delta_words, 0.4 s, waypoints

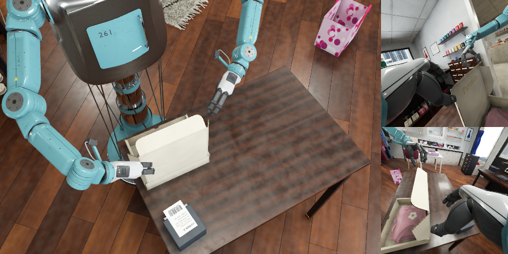R -199 1036 482, 5 86 50, 99 1 -12, 66, tips 15 7 124, 21 88 126, 4 88 125. L 49 1011 689, -50 73 -46, 7 56 82, 50, tips 15 -15 124, 21 -79 125, 4 -80 125. Base. Camera 1334, -2 86 52, 100 2 0

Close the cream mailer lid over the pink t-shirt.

R right 0 tipaway 0 open 1i500500500m500500500 L right 17 up 1 near 12 tipaway 10 cw 8 tipright 3 open 10t500506500i500494500m500494500 B500501500
